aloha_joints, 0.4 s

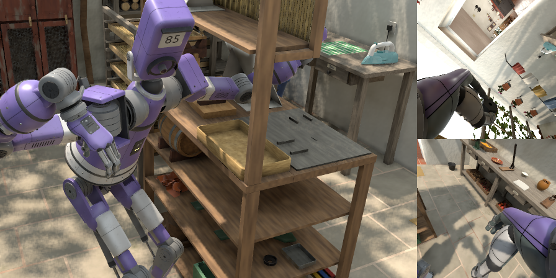R joints 126 116 -47 128 -58 99 -157, 239 -367 258, -18 18 -97, 98 5 -17, 80, tips 15 -1 124, 21 95 125, 4 94 125, -12 95 122. L joints 69 68 20 58 -53 -47 -22, 278 885 388, -68 69 24, -73 -63 -26, 16, tips 15 -25 124, 15 -68 125, 6 -45 63, -10 -43 57. Torso joints 362. Base. Camera 1037 -1126 864, -48 76 -44, 83 55 5
[1.197, 1.180, 0.350, 1.013, -0.928, -0.817, -0.386, 0.17, 0.015, -0.025, 0.124, 0.015, -0.068, 0.125, 0.006, -0.045, 0.063, -0.010, -0.043, 0.057, 2.198, 2.025, -0.813, 2.230, -1.012, 1.719, -2.732, 0.84, 0.015, -0.001, 0.124, 0.021, 0.095, 0.125, 0.004, 0.094, 0.125, -0.012, 0.095, 0.122, 0.362, 0.000, 0.000, 0.000]

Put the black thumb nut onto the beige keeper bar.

[1.163, 1.179, 0.437, 1.043, -0.914, -0.825, -0.338, 0.01, 0.016, -0.038, 0.121, 0.017, -0.056, 0.122, 0.006, -0.045, 0.063, -0.010, -0.042, 0.056, 2.199, 2.026, -0.813, 2.230, -1.011, 1.720, -2.732, 0.84, 0.015, -0.001, 0.125, 0.021, 0.095, 0.126, 0.004, 0.094, 0.125, -0.012, 0.095, 0.122, 0.362, 0.000, 0.000, 0.000]
